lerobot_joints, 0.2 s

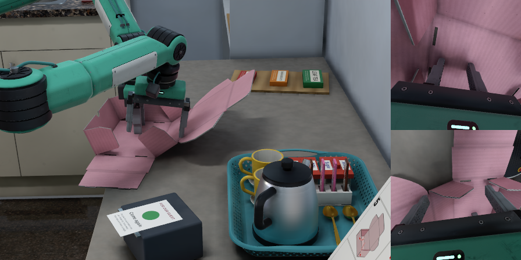R joints 90 23 -89 76 -79 92 -38, 653 -84 878, -16 11 -98, -99 -3 16, 110. L joints 107 22 -121 95 105 -65 62, 597 86 815, 1 0 -100, -5 -100 0, 44. Torso joints 512. Base. Camera 773 -1410 1460, -2 91 -41, 100 1 -3
{"right_j1.pos": 90.3, "right_j2.pos": 23.2, "right_j3.pos": -88.7, "right_j4.pos": 75.9, "right_j5.pos": -78.9, "right_j6.pos": 92.2, "right_j7.pos": -38.3, "right_grip.pos": 100, "left_j1.pos": 107.4, "left_j2.pos": 22.0, "left_j3.pos": -121.2, "left_j4.pos": 95.0, "left_j5.pos": 104.8, "left_j6.pos": -65.0, "left_j7.pos": 62.3, "left_grip.pos": 40, "t1.pos": 511.7, "forward.pos": 0.0, "left.pos": 0.0, "turn_left.pos": 0.0}

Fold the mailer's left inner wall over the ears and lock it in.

{"right_j1.pos": 90.2, "right_j2.pos": 24.9, "right_j3.pos": -88.6, "right_j4.pos": 79.0, "right_j5.pos": -78.8, "right_j6.pos": 91.0, "right_j7.pos": -32.0, "right_grip.pos": 100, "left_j1.pos": 105.9, "left_j2.pos": 21.5, "left_j3.pos": -122.0, "left_j4.pos": 94.4, "left_j5.pos": 103.8, "left_j6.pos": -63.9, "left_j7.pos": 62.5, "left_grip.pos": 40, "t1.pos": 510.5, "forward.pos": 0.1, "left.pos": 0.2, "turn_left.pos": 0.0}
